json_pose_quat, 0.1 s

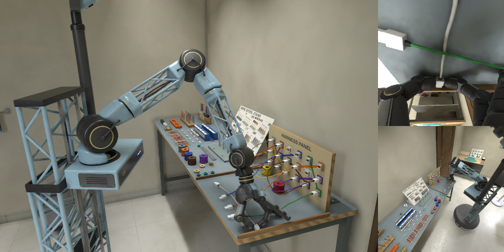R 690 -36 5, 20 -37 -91, 92 38 5, 16, tips 0 -23 157, 30 126 156, 0 16 160, -30 124 157. Base. Camera 555 -996 719, -12 95 -29, 99 11 -4
{"arm": {"position": [0.690, -0.036, 0.005], "rotation": [0.194, 0.548, 0.808, -0.100], "gripper": 0.016, "thumb": [0.000, -0.023, 0.157], "index": [0.030, 0.126, 0.156], "middle": [0.000, 0.016, 0.160], "ring": [-0.030, 0.124, 0.157]}, "base": [0.000, 0.000, 0.000]}

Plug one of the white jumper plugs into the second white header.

{"arm": {"position": [0.692, -0.036, -0.001], "rotation": [0.196, 0.548, 0.807, -0.099], "gripper": 0.000, "thumb": [0.000, -0.019, 0.156], "index": [0.030, 0.123, 0.159], "middle": [0.000, 0.008, 0.155], "ring": [-0.030, 0.123, 0.159]}, "base": [0.000, 0.000, 0.001]}
